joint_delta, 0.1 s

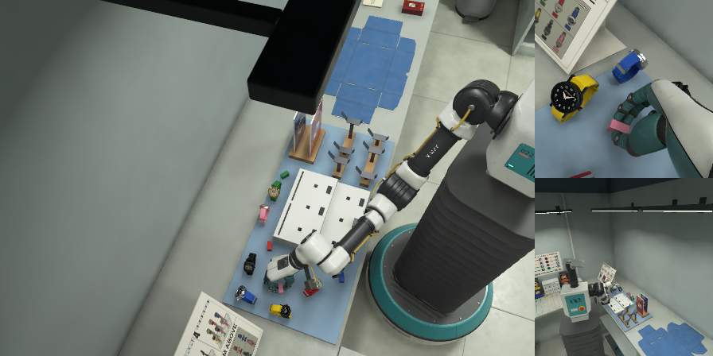R joints 30 10 63 -12 -60 54, 607 -375 35, 16 13 -98, 65 -76 0, 13, tips 15 33 124, 24 60 126, 6 61 125, -10 40 66, -21 39 59. Torso joints 450. Base. Camera 870 -93 1397, -34 -36 -87, -63 77 -7

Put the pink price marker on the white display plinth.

R500500500500500500487t500501500i500497500m500497500r500500500l500500500
